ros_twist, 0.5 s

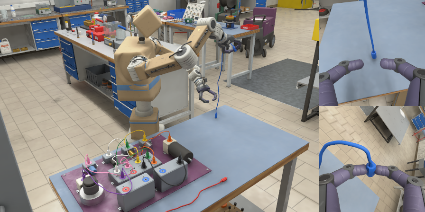R 566 -97 453, 59 57 -57, 78 -23 58, 9, tips 0 -15 130, 0 11 131. L 450 -20 90, 44 -75 -50, -86 -50 0, 26, tips 0 21 130, 0 -21 131. Base. Camera 267 -1730 906, -8 89 -44, 100 7 -4

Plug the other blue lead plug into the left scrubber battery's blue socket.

right_twist: {linear: {x: 0.000, y: 0.000, z: 0.000}, angular: {x: 0.00, y: 0.00, z: 0.00}}
right_gripper: {position: 0.000}
right_thumb: {thumb_x: 0.000, thumb_y: 0.000, thumb_z: 0.000}
right_index: {index_x: 0.000, index_y: 0.000, index_z: 0.000}
left_twist: {linear: {x: 0.000, y: 0.000, z: 0.000}, angular: {x: 0.00, y: 0.00, z: 0.00}}
left_gripper: {position: 0.026}
left_thumb: {thumb_x: 0.000, thumb_y: 0.000, thumb_z: 0.000}
left_index: {index_x: 0.000, index_y: 0.000, index_z: 0.000}
cmd_vel: {linear: {x: 0.000, y: 0.000}, angular: {z: 0.000}}
